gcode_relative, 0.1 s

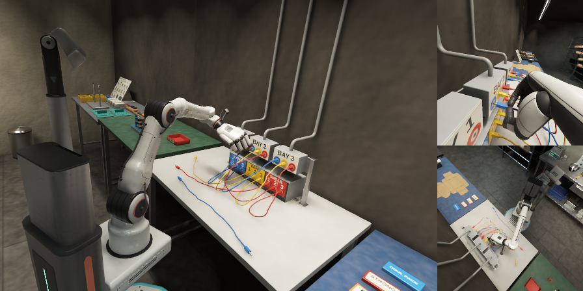R 717 -155 192, 39 -40 -83, -37 -89 25, 0, tips 24 55 155, 26 76 157, 9 62 99, -14 58 88, -31 56 80. Base. Camera -457 -654 686, 81 47 -35, 52 -85 9

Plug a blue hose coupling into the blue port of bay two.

G91 G1 X4.7 Y-1.3 Z0.6
